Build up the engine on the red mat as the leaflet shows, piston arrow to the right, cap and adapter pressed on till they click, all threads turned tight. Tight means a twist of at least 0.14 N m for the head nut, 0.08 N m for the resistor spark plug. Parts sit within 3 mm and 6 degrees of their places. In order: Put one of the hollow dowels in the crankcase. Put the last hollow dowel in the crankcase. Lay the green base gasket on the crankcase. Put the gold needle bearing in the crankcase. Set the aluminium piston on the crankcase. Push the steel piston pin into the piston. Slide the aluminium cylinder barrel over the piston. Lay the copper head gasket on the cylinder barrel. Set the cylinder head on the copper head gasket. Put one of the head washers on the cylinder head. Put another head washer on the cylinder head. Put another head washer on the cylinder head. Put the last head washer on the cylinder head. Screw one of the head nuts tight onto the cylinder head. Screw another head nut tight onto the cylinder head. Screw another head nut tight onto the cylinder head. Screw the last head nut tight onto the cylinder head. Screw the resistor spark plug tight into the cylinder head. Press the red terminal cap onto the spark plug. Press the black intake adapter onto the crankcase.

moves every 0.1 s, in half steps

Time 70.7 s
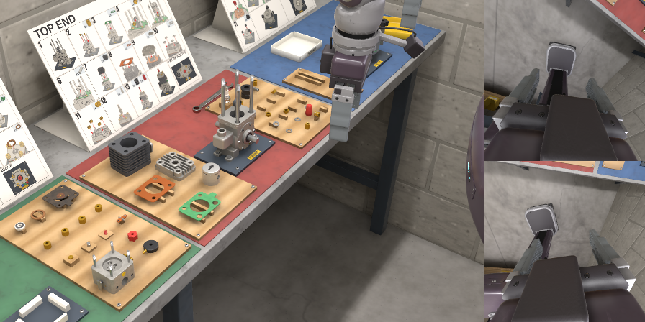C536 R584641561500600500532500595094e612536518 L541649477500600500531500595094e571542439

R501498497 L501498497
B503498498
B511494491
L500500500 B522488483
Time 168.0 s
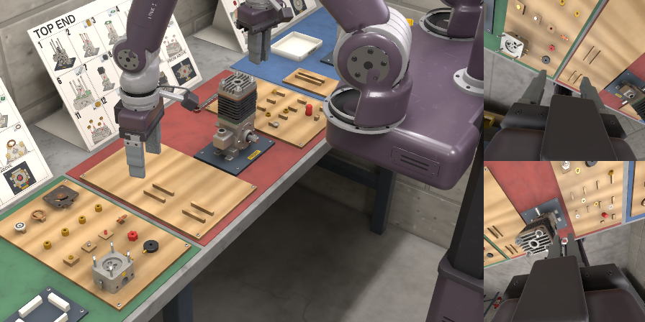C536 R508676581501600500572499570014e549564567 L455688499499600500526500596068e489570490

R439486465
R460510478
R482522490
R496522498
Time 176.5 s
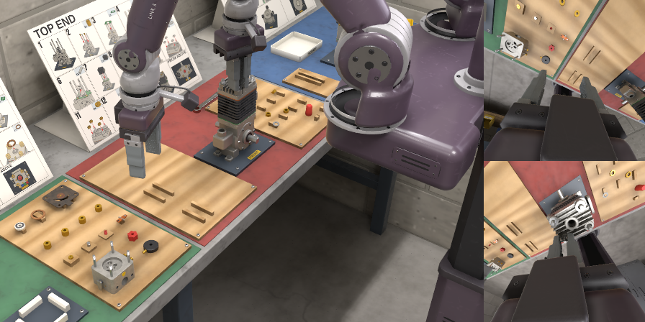C536 R498681559500600500581500558014e542569555 L455688499499600500526500596068e489570490

hold
hold
R503506501
R503502501
R503498501
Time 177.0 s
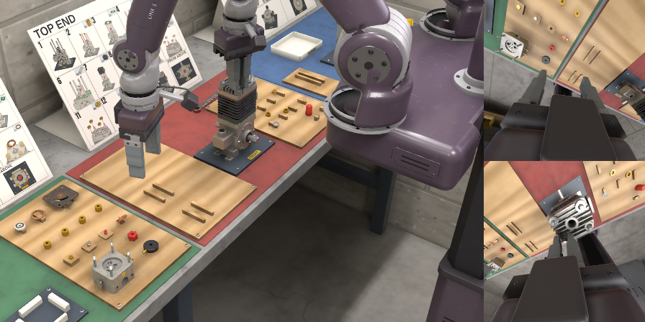C536 R498681559500600500581500558014e542569555 L455688499500600500526500596068e489570490

R503494501
hold
R501496502
hold
R500500504
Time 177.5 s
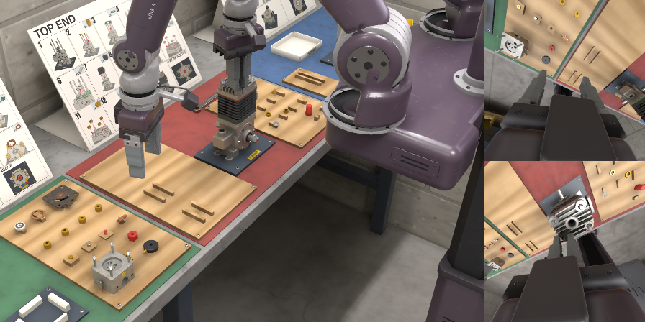C536 R498681559500600500581500558014e542569555 L455688499499600500526500596068e489570490

hold
hold
R500502504
hold
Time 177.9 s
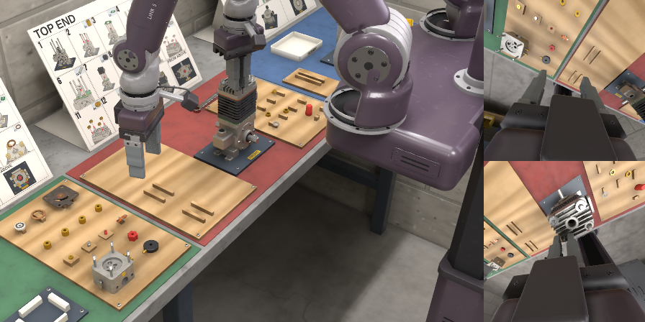C536 R498681559501600500581500558014e542569555 L455688499499600500526500596068e489570490

R500500504
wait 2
R501496502
R503494501
R503488501
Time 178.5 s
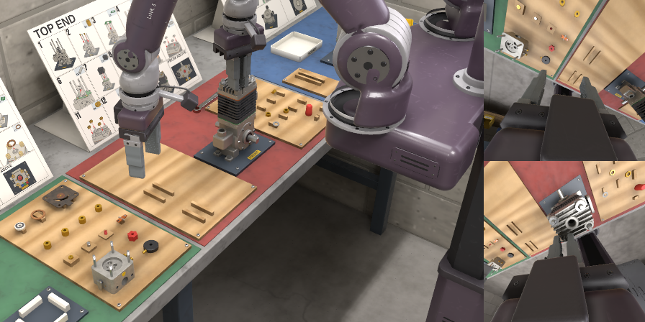C536 R498680559500600500581500558014e542569555 L455688499500600500526500596068e489570490

R503482501
R506474501
R510468505
R528470518500496500500
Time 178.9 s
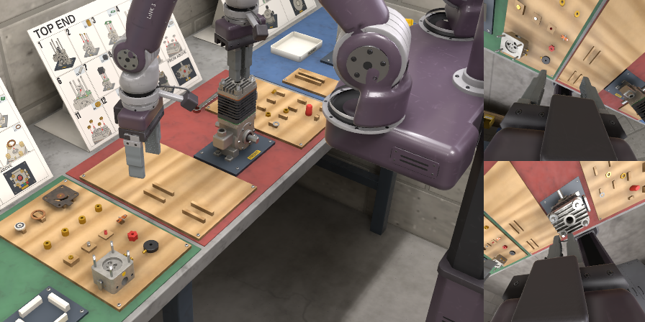C536 R499675560500600500581500558014e545565555 L455688499500600500526500596068e489570490

R547478534499490498500
R569496554499484498500
R582518564500482500500
R577552560502480499500
